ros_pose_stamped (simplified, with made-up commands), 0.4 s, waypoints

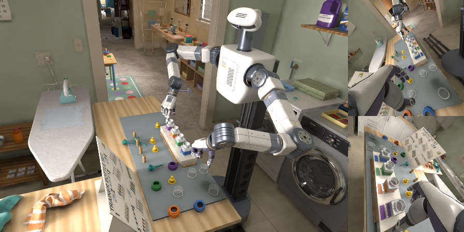R 413 -128 137, -1 -2 -100, 68 73 -2, 70, tips 15 -10 124, 16 105 124, 6 44 80, -10 40 66, -21 38 59. L 450 385 228, 0 0 -100, -17 99 0, 50, tips 15 -14 125, 24 -79 126, 6 -79 126, -10 -40 66, -21 -39 59. Base. Camera 850 1027 866, -32 -80 -50, -94 35 4
right_pose: {position: {x: 0.4134, y: -0.1278, z: 0.1370}, orientation: {x: -0.368, y: -0.930, z: 0.009, w: 0.001}}
right_gripper: {position: 0.0701}
right_thumb: {thumb_x: 0.0153, thumb_y: -0.0104, thumb_z: 0.1236}
right_index: {index_x: 0.0160, index_y: 0.1053, index_z: 0.1239}
right_middle: {middle_x: 0.0056, middle_y: 0.0441, middle_z: 0.0802}
right_ring: {ring_x: -0.0099, ring_y: 0.0403, ring_z: 0.0657}
right_little: {little_x: -0.0213, little_y: 0.0385, little_z: 0.0592}
left_pose: {position: {x: 0.4501, y: 0.3851, z: 0.2275}, orientation: {x: -0.084, y: 0.996, z: 0.001, w: 0.002}}
left_gripper: {position: 0.0504}
left_thumb: {thumb_x: 0.0148, thumb_y: -0.0138, thumb_z: 0.1247}
left_index: {index_x: 0.0240, index_y: -0.0790, index_z: 0.1257}
left_middle: {middle_x: 0.0058, middle_y: -0.0794, middle_z: 0.1259}
left_ring: {ring_x: -0.0097, ring_y: -0.0401, ring_z: 0.0660}
left_little: {little_x: -0.0210, little_y: -0.0389, little_z: 0.0594}
base: {forward: 0.0000, left: 0.0000, turn_left: 0.000}

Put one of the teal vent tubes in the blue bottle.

right_pose: {position: {x: 0.4189, y: -0.1281, z: 0.1420}, orientation: {x: -0.372, y: -0.928, z: 0.009, w: 0.001}}
right_gripper: {position: 0.0604}
right_thumb: {thumb_x: 0.0153, thumb_y: -0.0006, thumb_z: 0.1242}
right_index: {index_x: 0.0155, index_y: 0.0948, index_z: 0.1257}
right_middle: {middle_x: 0.0066, middle_y: 0.0431, middle_z: 0.0742}
right_ring: {ring_x: -0.0099, ring_y: 0.0403, ring_z: 0.0661}
right_little: {little_x: -0.0205, little_y: 0.0386, little_z: 0.0586}
left_pose: {position: {x: 0.4499, y: 0.3852, z: 0.2275}, orientation: {x: -0.084, y: 0.996, z: 0.001, w: 0.003}}
left_gripper: {position: 0.0507}
left_thumb: {thumb_x: 0.0149, thumb_y: -0.0131, thumb_z: 0.1247}
left_index: {index_x: 0.0240, index_y: -0.0788, index_z: 0.1257}
left_middle: {middle_x: 0.0058, middle_y: -0.0802, middle_z: 0.1258}
left_ring: {ring_x: -0.0098, ring_y: -0.0409, ring_z: 0.0654}
left_little: {little_x: -0.0207, little_y: -0.0389, little_z: 0.0594}
